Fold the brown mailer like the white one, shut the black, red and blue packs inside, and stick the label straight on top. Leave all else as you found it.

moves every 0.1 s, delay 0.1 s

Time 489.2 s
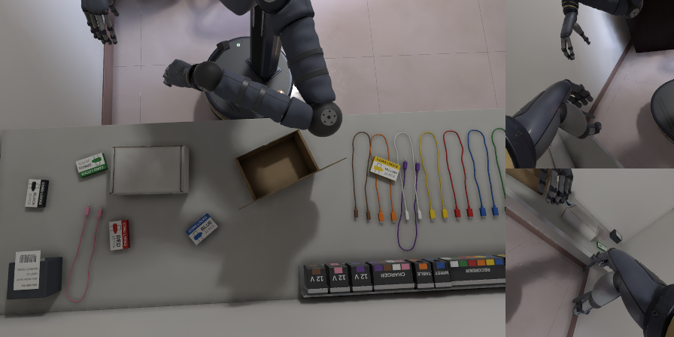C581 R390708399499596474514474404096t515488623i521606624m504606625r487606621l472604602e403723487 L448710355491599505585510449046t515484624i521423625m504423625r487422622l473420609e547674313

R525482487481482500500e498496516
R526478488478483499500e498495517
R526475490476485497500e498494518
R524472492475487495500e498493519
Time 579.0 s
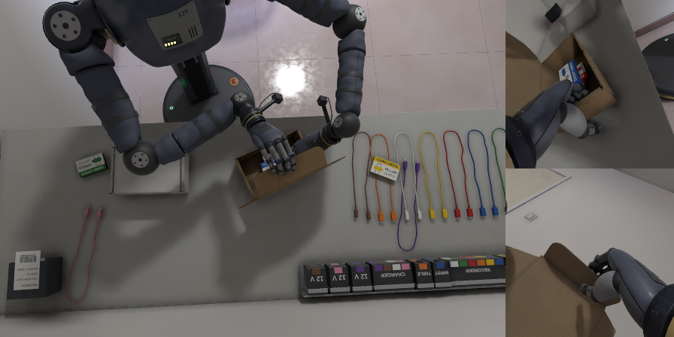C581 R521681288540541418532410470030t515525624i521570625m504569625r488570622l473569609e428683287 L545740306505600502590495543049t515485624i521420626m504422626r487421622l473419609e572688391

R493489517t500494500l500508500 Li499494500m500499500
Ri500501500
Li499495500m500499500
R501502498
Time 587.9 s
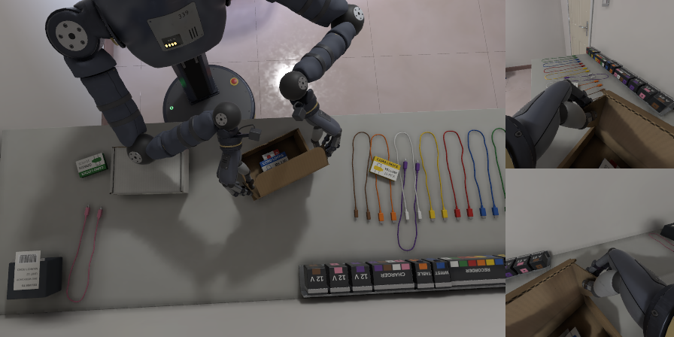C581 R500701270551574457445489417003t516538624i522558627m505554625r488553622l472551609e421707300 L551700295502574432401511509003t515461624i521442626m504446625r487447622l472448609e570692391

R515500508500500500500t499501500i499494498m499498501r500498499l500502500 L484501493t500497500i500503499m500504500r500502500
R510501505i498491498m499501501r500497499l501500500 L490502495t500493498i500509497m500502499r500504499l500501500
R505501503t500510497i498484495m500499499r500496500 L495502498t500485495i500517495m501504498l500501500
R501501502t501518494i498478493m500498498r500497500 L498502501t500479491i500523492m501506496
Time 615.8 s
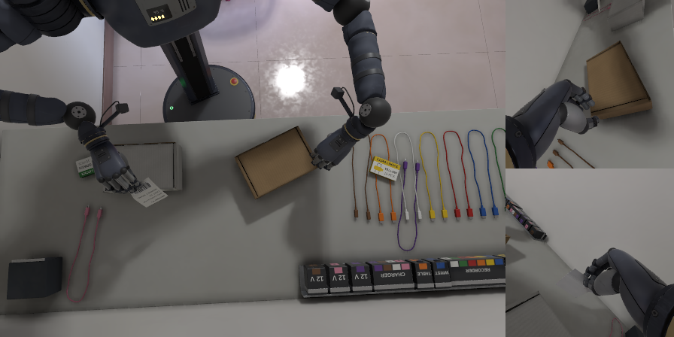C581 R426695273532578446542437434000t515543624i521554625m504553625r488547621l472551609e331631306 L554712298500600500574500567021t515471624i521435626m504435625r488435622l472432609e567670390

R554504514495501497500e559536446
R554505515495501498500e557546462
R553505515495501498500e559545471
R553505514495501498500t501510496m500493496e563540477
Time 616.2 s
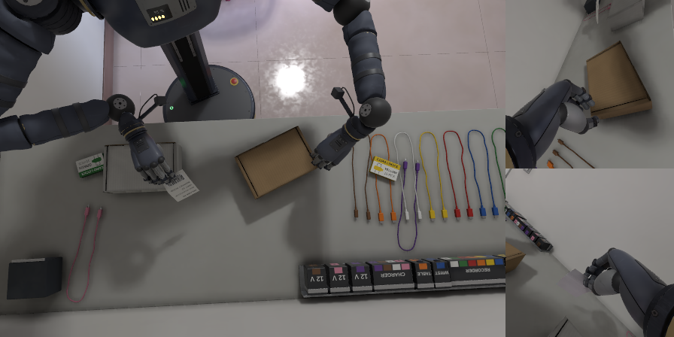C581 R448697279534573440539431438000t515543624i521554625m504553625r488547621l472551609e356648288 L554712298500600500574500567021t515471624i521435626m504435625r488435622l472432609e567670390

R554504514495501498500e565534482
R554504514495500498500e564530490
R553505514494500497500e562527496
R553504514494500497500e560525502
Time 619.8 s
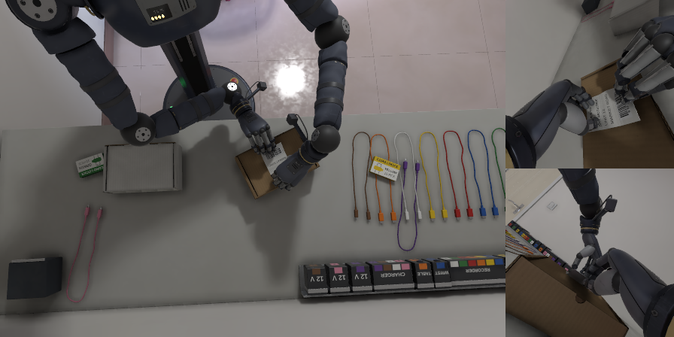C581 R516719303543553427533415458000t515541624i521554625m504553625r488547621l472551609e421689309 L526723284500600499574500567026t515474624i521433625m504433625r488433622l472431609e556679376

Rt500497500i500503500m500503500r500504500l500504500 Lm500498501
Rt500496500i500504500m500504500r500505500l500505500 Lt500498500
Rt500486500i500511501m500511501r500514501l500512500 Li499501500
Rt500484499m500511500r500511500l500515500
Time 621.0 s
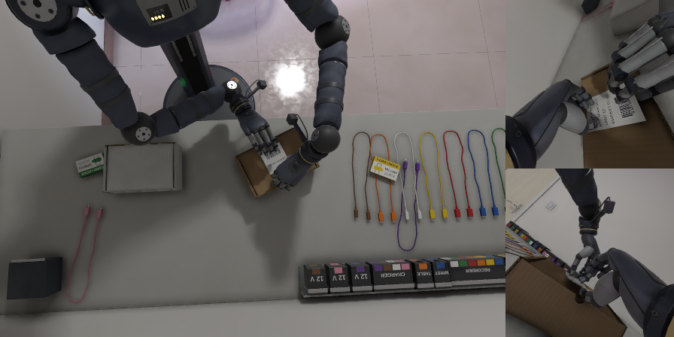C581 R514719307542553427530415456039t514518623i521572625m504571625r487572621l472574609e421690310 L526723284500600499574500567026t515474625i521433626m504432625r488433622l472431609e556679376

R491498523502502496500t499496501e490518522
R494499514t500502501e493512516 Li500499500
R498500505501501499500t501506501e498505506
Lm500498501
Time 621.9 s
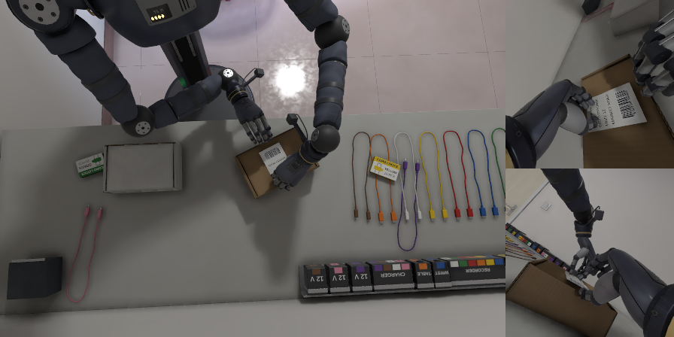C581 R511718313543554427527416454036t515521624i521572625m504572625r487572621l472575609e418695316 L526723284500600499574501567025t515472624i521433625m504432625r488432622l472430609e556679376

R487498494505492504500 L496492509501499500500t500504501i500496500r500498500l500498500
R484497495506492504500 L489493519i500499500m501499500
R484496496506492504500 L487501523i500501500m500502499
R485496496505491504500 L491510518
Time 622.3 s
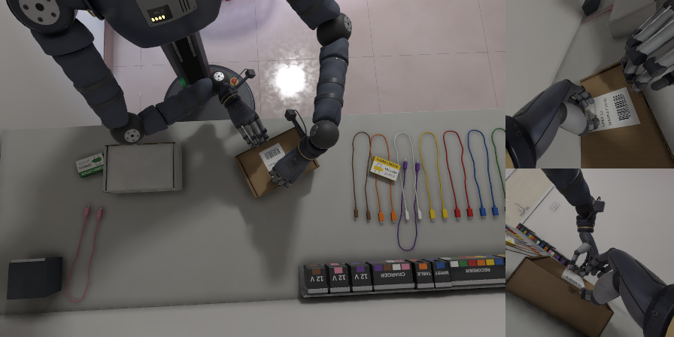C581 R505717311547562437537421451036t515521624i521572625m504572625r488572621l472575609e408692308 L522721291500600500573500568032t515476625i521429625m504429626r488430622l472428609e558680382

R485497494505491504500e476486479 L497513509
R484498491505492504500e476483479 L499509502m500501500
R483498488505492505500
R482498485505491505500
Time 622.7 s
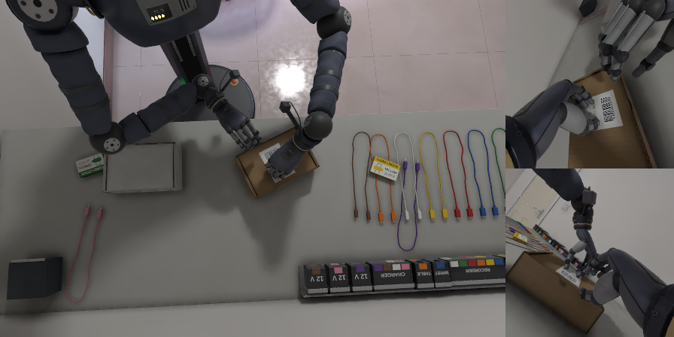C581 R499716309550568447547427451036t515521624i521572625m504572625r488572621l472575609e397686299 L521723293500600499573500568031t515477625i521431625m504430625r488430622l472428609e558680384

R482497482505491505500 L500503501t501501499i500497500m501498500r500498500l500498500
R481496481504491505500 L499496502
R481496481504491506500e470471481 L496492508t501502500m501497501l500498500
R480497482504492506500e471469483 L490493519
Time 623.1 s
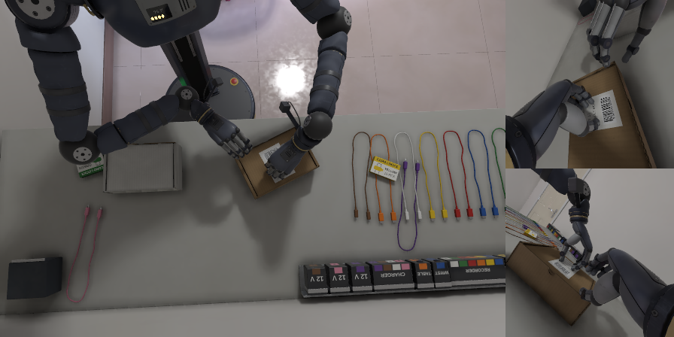C581 R491715300550576459561435454036t515521624i521572625m504572625r488572621l472575609e384675291 L521721294500600500573500568034t515478624i521428625m505429625r487428622l472427609e559680385

R480496482504492505500e471469487 L488502524m499500500
R480496482504491505500e470468490 L491510517i500501500
R481497482504491505500e471469493 L496513508t500499500
R481497481504491505500e473470496 L499508502
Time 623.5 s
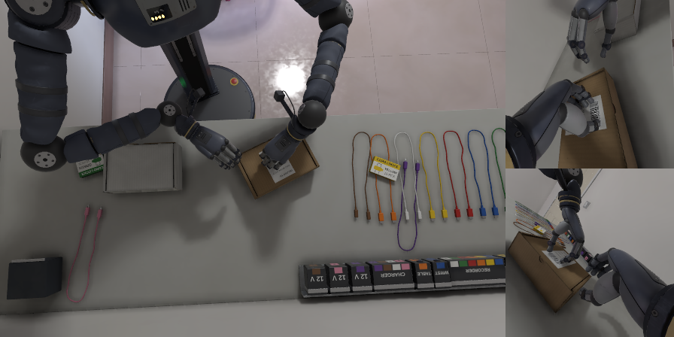C581 R483714294549581469570442458036t515521624i521572625m504572625r488572621l472575609e371662286 L517723301500600499573501568035t515479624i521428625m504429625r487428622l473426609e559681391

R484497484504493504500
R492499491 Lm501499501
L500506501
hold
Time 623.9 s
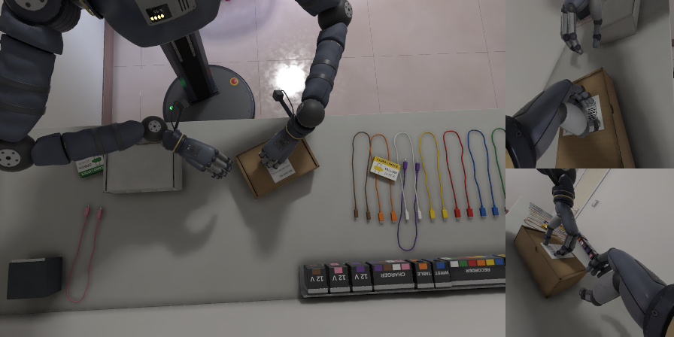C581 R478713289548585476575447461036t515521624i521572625m504572625r488572621l472575609e365655286 L517723301500600499573501568035t515479624i521429625m504429625r487428622l473426609e559681391

Lt500498500
hold
hold
R498498493501496503500t500492500i500508500m500509500r500509500l500508500 L506489503t500506500i500491500m500489501r500492500l500492500
R495496486502492506500t500487500i500513500m500514500r500514500l500514500 L514473507500498501500t500515500i499482500m500483501r500487500l501488500
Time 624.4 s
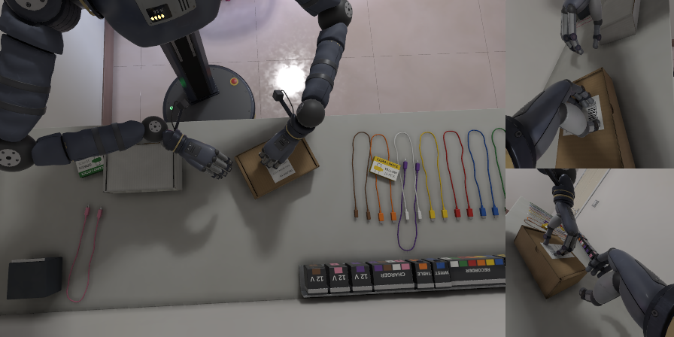C581 R478713290547585476576447462036t515521624i521572625m504572625r488573621l472575609e365654285 L517723301500600500573500568035t515478624i521429625m504429625r487428622l472426609e560680391

R494493483502491507500i500512500 L529471511497495502500t500514500i500486500m500485500r500487500
R494493484502491507500r500506500 L540483517496493504500t500508500i500494500m500494499
R494494485502492507500 L547490520495493504500l500497500
R494494484502492507500 L548492519495493504500m500502500l499498500
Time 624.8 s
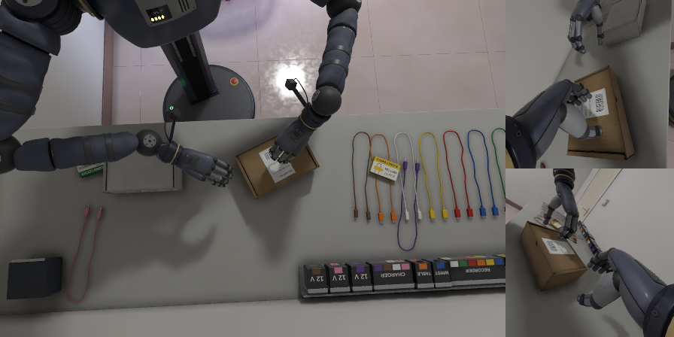C581 R475711283541590485585456471061t515509624i521585625m504585625r487586621l472589609e363642283 L530714307496600495568506573063t515492625i521414625m504413625r487414622l473414609e567673404

R494494484502491507500 L547492518495493504500
R494494483502491507500 L547491518495492504500
R494495484502491507500 L547491519495492504500
R494495484502491507500 L547492520496493504500
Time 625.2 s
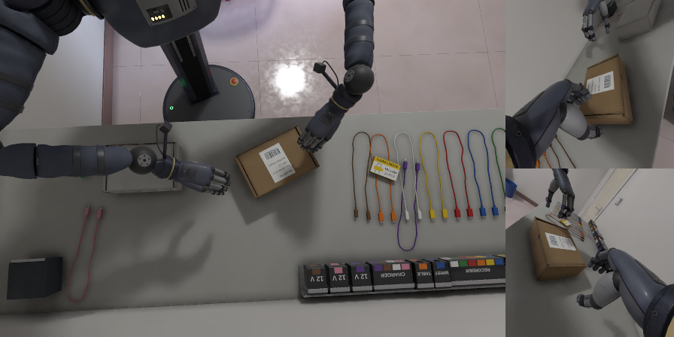C581 R472709276533594492592466481062t515508624i521585625m504585625r487586621l472589609e367628280 L550710314491599487559516579062t515492625i521414626m504415626r487414622l472412609e570665419

R495494484502491507500 L547492519496493504500
R495494485501492507500 L543492517496493503500
R496496490 L527495511497495502500
hold
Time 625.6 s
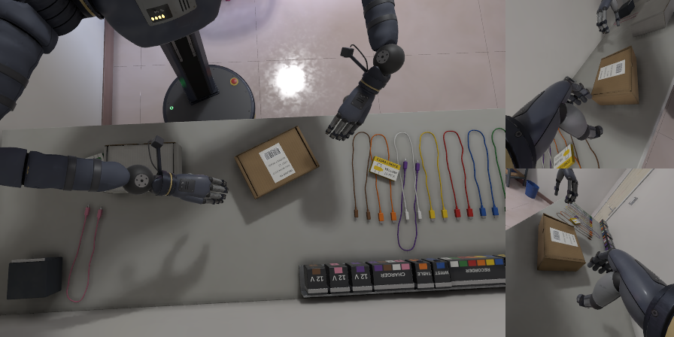C581 R470706270524597498597476492062t515508624i521585625m504585625r487586621l472589609e373617279 L570706322488597479549524584062t515492625i521414626m504415626r487414622l472412609e571658427

R499501500 L500500500
hold
hold
hold
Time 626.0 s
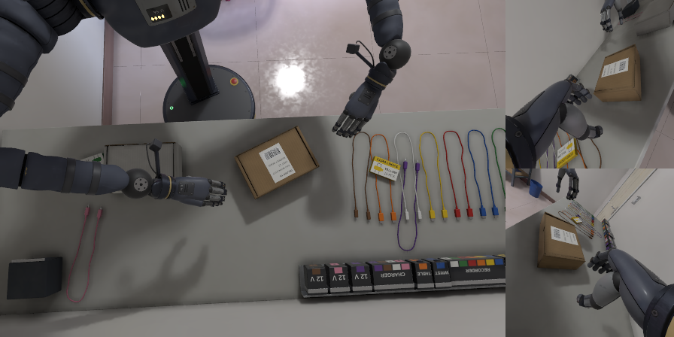C581 R469707270524597498597476492062t515508624i521585625m504585625r487586621l472589609e373617279 L570706322488597479549524584062t515492625i521414626m504415626r487414622l472412609e571658427

R501500501 L500501501
R501500502
hold
L500500500
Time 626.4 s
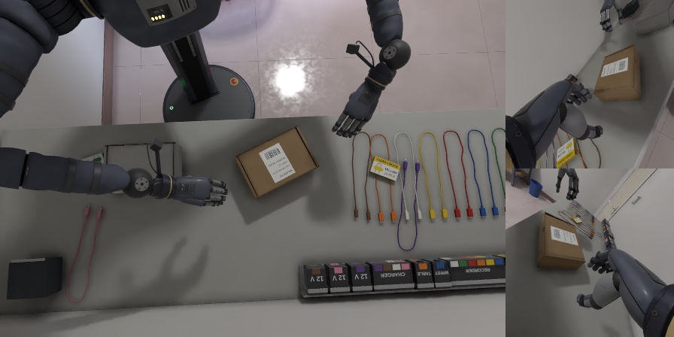C581 R470707270524597498597476492062t515508624i521585625m504585625r487586621l472589609e373617279 L570707322488597479549524584062t515492625i521414626m504415626r487414622l472412609e571658427

hold
hold
hold
hold
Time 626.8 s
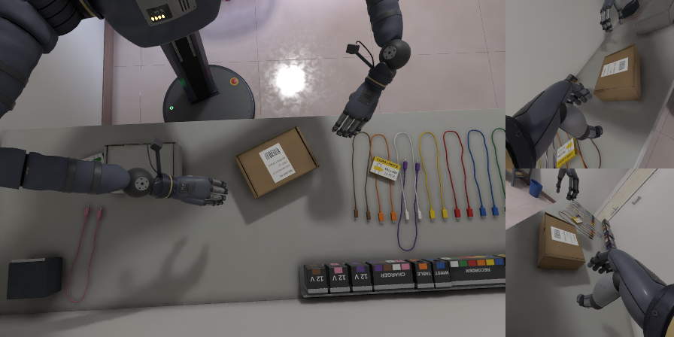C581 R470707270524597498597476492062t515508624i521585625m504585625r487586621l472589609e373617279 L570707322488597479549524584062t515492625i521414626m504415626r487414622l472412609e571658427

hold
hold
hold
hold
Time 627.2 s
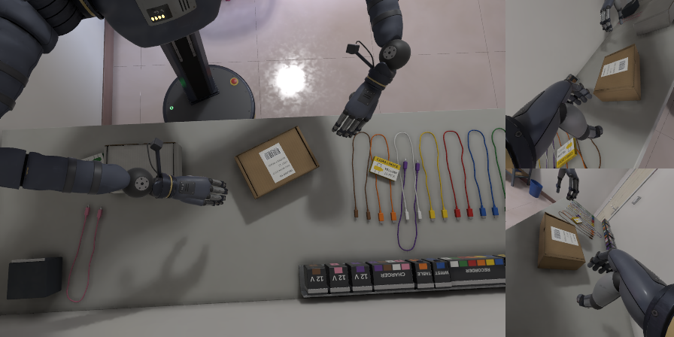C581 R470707270524597498597476492062t515508624i521585625m504585625r487586621l472589609e373617279 L570707322488597479549524584062t515492625i521414626m504415626r487414622l472412609e571658427

done
